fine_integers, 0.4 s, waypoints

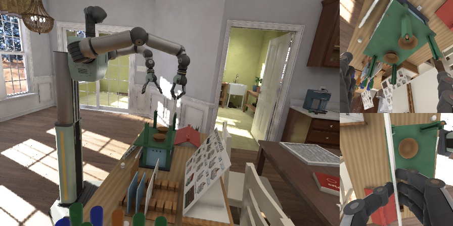R 662 -174 486, -10 2 -99, -98 18 10, 0, tips 0 -11 144, 23 6 146, 0 7 147, -23 8 146. L 495 84 467, 16 -42 -89, 93 36 -1, 126, tips 0 76 145, 23 -74 147, 0 -74 147, -23 -74 147. Base. Camera 527 -1390 709, 8 96 -27, 99 -6 9
66177,-17435,48599,19673,-23581,-1188,0,0,-1056,14431,2303,647,14598,0,713,14653,-2303,767,14630,49535,8401,46682,15444,22612,-3737,12610,0,7559,14535,2303,-7424,14682,0,-7364,14672,-2303,-7403,14672,0,0,0

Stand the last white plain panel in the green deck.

65582,-15730,46616,19920,-23444,-1235,0,0,1262,13217,2303,-890,13839,0,-671,13998,-2303,-509,13991,49605,8303,46658,15449,22619,-3730,12598,0,7545,14543,2303,-7415,14689,0,-7314,14684,-2303,-7333,14689,-5,-8,-2
